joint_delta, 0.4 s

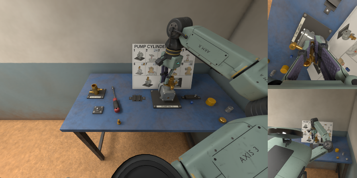R joints 55 109 -72 99 -67 104 -87, 691 -12 159, -2 0 -100, 68 73 -1, 9. Torso joints 560. Base. Camera 235 24 494, 70 21 -69, 29 -96 0

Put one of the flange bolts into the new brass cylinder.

R503499493505499491500497 T499
